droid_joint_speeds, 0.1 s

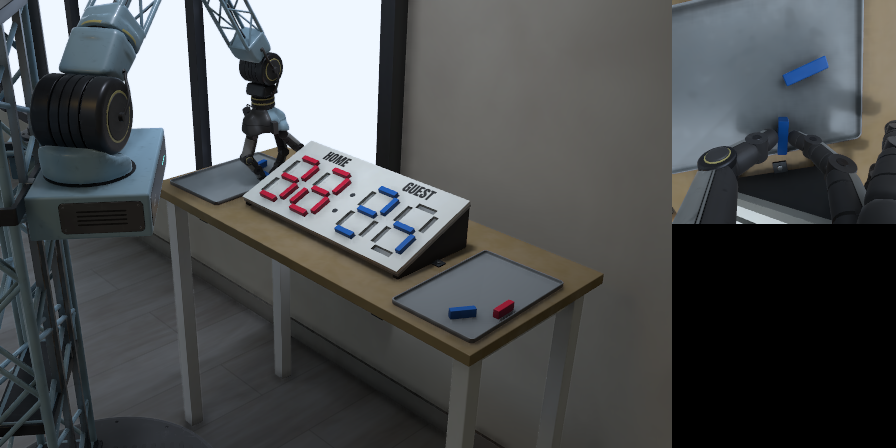R joints -72 49 -15 101 20 30 21, 397 592 32, 3 2 -100, 91 41 4, 12, tips 0 -20 176, 30 125 157, 0 15 179, -30 125 157. Torso joints 524. Base. Camera 331 -1405 822, 11 90 -43, 99 -12 1

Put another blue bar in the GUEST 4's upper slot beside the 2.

[-0.01, -0.11, -0.03, 0.03, -0.03, 0.08, 0.01, 1.00, 0.000, 0.016, -0.018, 0.000, -0.026, 0.018, 0.000, -0.035, -0.017, 0.000, -0.009, 0.009, 0.000, 0.000, 0.000, 0.00]
